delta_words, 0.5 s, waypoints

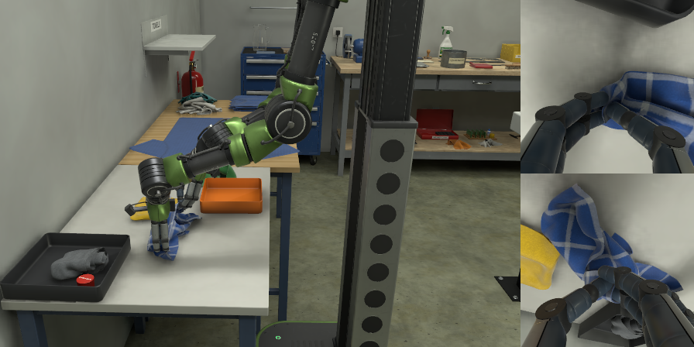R -222 600 1263, -33 93 -18, 60 5 -80, 0, tips 0 -3 144, 12 -1 146, -12 3 147. L -258 655 1123, 0 100 -1, -17 1 99, 0, tips 0 8 144, 12 -7 146, -12 -7 146. Base. Camera 686, 0 37 93, 100 -1 0

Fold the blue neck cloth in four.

R up 1 tipaway 0t500518489i500485491m500481490 L up 6 near 4 open 34t500518501i500482500m500481501 B500500500
